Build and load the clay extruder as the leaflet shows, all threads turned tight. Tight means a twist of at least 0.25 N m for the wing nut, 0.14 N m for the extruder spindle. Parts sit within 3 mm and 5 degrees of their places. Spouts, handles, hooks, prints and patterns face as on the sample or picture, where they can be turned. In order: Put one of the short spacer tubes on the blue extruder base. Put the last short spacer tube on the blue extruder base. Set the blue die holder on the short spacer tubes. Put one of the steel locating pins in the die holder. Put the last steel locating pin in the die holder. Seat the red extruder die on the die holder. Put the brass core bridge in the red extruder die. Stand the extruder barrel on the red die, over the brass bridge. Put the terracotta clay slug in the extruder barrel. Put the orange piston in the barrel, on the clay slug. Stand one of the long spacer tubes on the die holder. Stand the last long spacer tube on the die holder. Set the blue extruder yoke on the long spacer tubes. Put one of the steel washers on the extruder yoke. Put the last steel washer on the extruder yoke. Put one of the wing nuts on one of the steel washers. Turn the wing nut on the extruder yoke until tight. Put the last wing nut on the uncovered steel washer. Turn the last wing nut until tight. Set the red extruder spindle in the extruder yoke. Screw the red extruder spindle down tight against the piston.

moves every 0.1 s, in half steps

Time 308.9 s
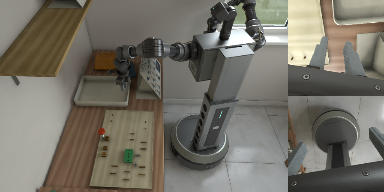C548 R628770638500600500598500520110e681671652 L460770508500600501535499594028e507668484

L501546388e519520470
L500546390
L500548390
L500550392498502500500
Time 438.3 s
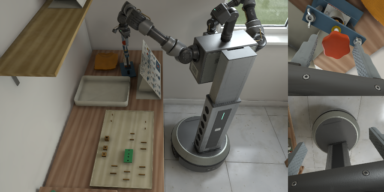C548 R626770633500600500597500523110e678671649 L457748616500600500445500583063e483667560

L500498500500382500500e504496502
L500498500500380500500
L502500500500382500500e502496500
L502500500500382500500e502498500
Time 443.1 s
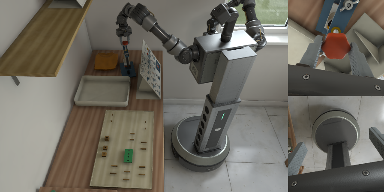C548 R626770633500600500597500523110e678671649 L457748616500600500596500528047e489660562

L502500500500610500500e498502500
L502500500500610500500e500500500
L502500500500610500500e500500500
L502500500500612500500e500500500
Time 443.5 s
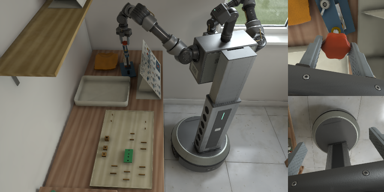C548 R626770633500600500597500523110e678671649 L457748616500600500589500454047e489660562

L502500500500610500500e502498500
L502500500500610500500
L502500500500610500500
L502500500500602500500
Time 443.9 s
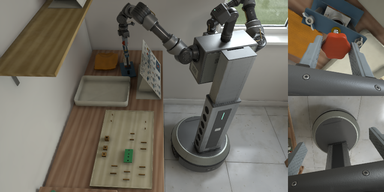C548 R626770633500600500597500523110e678671649 L457748616500600500533500406047e491658563

L502500500500568500500
L502500500500530500500
hold
hold
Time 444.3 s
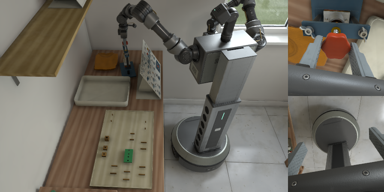C548 R626770633500600500597500523110e678671649 L457748616500600500503500400047e493657564

L502500500500500500516
hold
hold
hold
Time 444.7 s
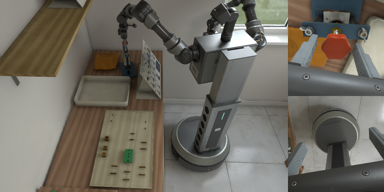C548 R626770633500600500597500523110e678671649 L457748616500600500502500400063e493657564

L500500500500492500500
L500500500500456500500e487512492
L500498500500416500500
L498500498500394500500
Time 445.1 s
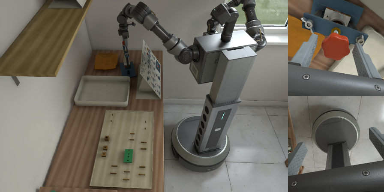C548 R626770633500600500597500523110e678671649 L457748616500600500539500408063e491658563

L498500500500390500500
L500500500500388500500
L502498500500388500500
L502498500500388500500
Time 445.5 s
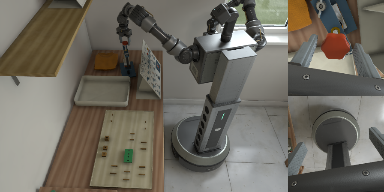C548 R626770633500600500597500523110e678671649 L457748616500600500592500461063e488662561

L500500500500388500500
L500500500500390500500e479524493
L500500500500390500500
L500500498500390500500
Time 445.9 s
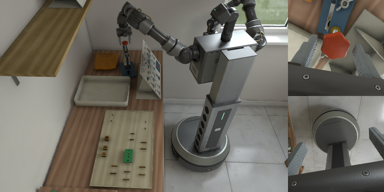C548 R626770633500600500597500523110e678670649 L457748616500600500593500536063e484666560

L500500500500388500500e496506499
L502500500500390500500
L502498500500390500500e504496502
L500500500500390500500
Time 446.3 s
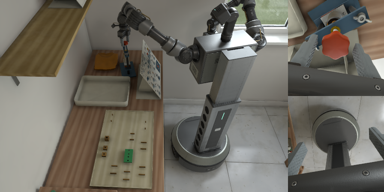C548 R626770633500600500597500523110e678671649 L457748616500600500542500591063e483667560

L500500500500388500500e504496502
L500500498500390500500
L500498498500388500500e502496500
L500498500500390500500
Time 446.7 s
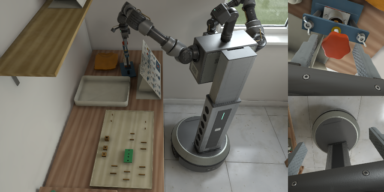C548 R626770633500600500597500523110e678671649 L457748616500600500467500594063e483667559

L500500500500388500500e502498502
L500500500500388500500
L500500500500390500500e502496500
L502500500500388500500
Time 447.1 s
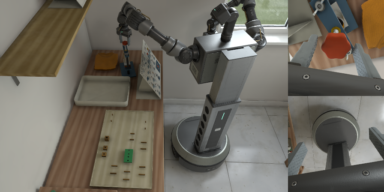C548 R626770633500600500597500523110e678670649 L457748616500600500411500545063e483668560

L502500500500390500500e502498500
L500500500500390500500
L500498500500388500500e504496501
L500500500500388500500
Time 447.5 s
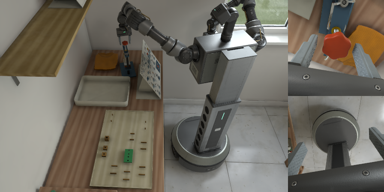C548 R626770633500600500597500523110e678671649 L457748616500600500405500470063e483668560

L502500500500396500500e504494499
L500500500500430500500
hold
hold
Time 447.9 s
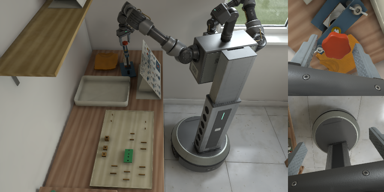C548 R626770633500600500597500523110e678670649 L457748616500600499424499435063e483667560

hold
L502500498500500500497
L502500498500500500496
hold
L500500500500500500497
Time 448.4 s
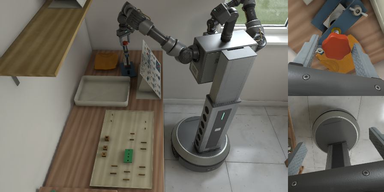C548 R626770633500600500597500523110e678671649 L457748616500600500424499435056e483667560

hold
L500500500500500500497
hold
L500498500500500500497
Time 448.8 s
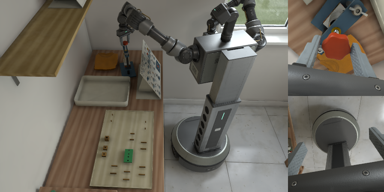C548 R626770633500600500597500523110e678671649 L457748616500600499424500435050e483667560

hold
L500500500500500500497
hold
L502500500500500500497
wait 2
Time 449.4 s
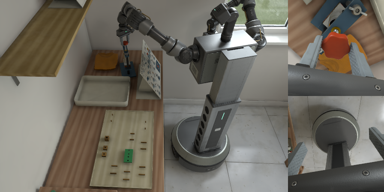C548 R626770633500600500597500523110e678671649 L457748616500600499424499435047e483667560

L502500500500508500500
L502500500500544500500
L502500500500582500500
L502500500500606500500
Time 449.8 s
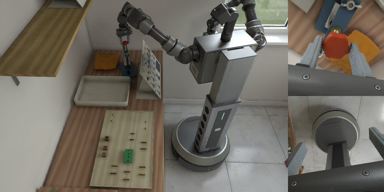C548 R626770633500600500597500523110e678671649 L457748616499600500406499466047e484666560

L502500500500612500500
L502500500500612500500
L502500500500612500500
L502500500500612500500
